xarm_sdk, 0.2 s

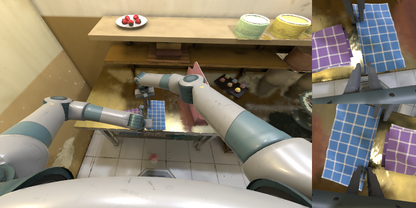R 633 93 23, -8 -10 -99, -16 98 -9, 18. L 467 90 24, 36 -10 -93, 1 -99 11, 18. Base. Head 3 54. Camera 129 5 761, 58 3 -81, 5 -100 0
right.set_servo_cartesian([632.5, 92.6, 22.9, -174.8, -5.6, -171.5])
right.set_gripper_position(120)
left.set_servo_cartesian([466.9, 90.2, 24.0, 173.4, -20.9, 3.1])
left.set_gripper_position(119)
base.move(0.0, 0.0, 0.0)
head.move(2.9, 54.3)

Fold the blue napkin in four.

right.set_servo_cartesian([632.1, 101.9, 24.1, -174.8, -5.6, -171.4])
left.set_servo_cartesian([466.6, 97.5, 25.6, 173.5, -20.9, 3.0])
base.move(-0.1, -0.1, 0.0)
